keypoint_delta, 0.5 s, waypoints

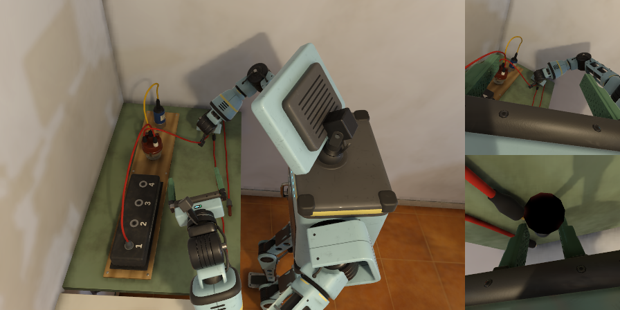R -1 1241 1178, 9 77 63, -99 0 14, 38. L -37 732 516, -19 7 98, 96 -20 20, 110. Base. Camera 1266, 7 77 63, 100 -9 0

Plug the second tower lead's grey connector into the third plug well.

R501502501464501505534501495 L500500500
